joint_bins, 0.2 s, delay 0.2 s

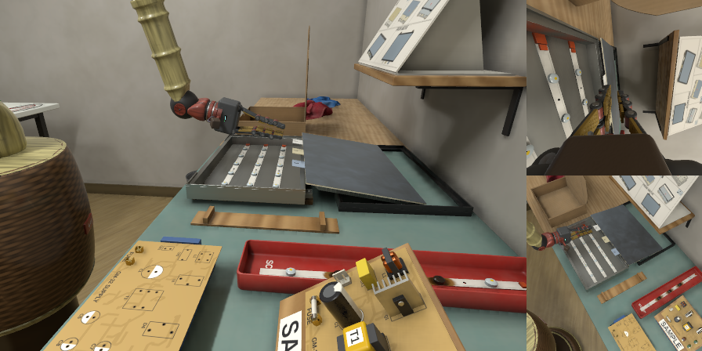R joints -26 24 43 97 -130 65 81, 705 119 81, 91 -33 -25, 21 -13 97, 13. Torso joints 170. Base. Camera 455 -744 300, 22 90 -37, 97 -23 0

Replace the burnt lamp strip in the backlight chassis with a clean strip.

128 139 131 119 125 138 131 25 128 128 128 128
